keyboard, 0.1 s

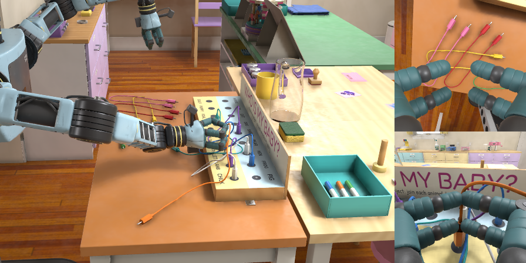R 106 584 1259, 97 0 25, 25 0 -97, 0, tips 19 -5 109, 19 8 110, -19 8 109, -19 -9 108. L -141 472 1707, 16 99 5, 29 0 -96, 19, tips 19 18 109, 19 -18 109, -19 -18 109, -19 18 109. Base. Camera 696, 1 42 91, 100 -2 0

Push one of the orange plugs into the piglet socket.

R> r2 w3
